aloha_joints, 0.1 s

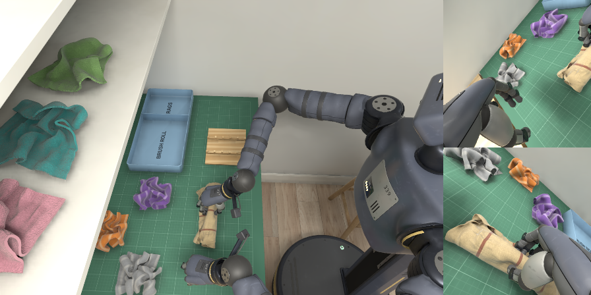R joints 77 29 -103 98 37 -67 88, 568 -82 813, -2 0 -100, 100 -3 -2, 19, tips 16 33 123, 21 66 125, 4 70 125, -13 66 121, -28 67 109. L joints 81 47 -95 104 54 -53 48, 580 159 892, 0 0 -100, -94 34 0, 45, tips 15 -17 124, 24 -77 126, 6 -77 125, -10 -40 66, -21 -39 59. Torso joints 678. Base. Camera 513 447 1840, 3 -63 -78, -100 -4 0
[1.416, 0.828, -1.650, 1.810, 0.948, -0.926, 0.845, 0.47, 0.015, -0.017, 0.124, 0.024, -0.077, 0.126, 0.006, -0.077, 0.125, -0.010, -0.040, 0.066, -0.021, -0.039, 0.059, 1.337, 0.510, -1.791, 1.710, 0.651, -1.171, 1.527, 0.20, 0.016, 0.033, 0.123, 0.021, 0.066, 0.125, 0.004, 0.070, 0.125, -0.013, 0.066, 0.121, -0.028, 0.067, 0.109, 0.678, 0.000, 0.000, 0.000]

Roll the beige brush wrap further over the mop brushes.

[1.416, 0.828, -1.650, 1.810, 0.948, -0.926, 0.846, 0.47, 0.015, -0.016, 0.124, 0.024, -0.076, 0.126, 0.006, -0.076, 0.125, -0.010, -0.040, 0.066, -0.021, -0.039, 0.060, 1.342, 0.512, -1.786, 1.716, 0.658, -1.177, 1.523, 0.10, 0.016, 0.040, 0.121, 0.020, 0.062, 0.124, 0.004, 0.067, 0.125, -0.013, 0.064, 0.121, -0.028, 0.066, 0.109, 0.678, 0.000, 0.000, 0.000]
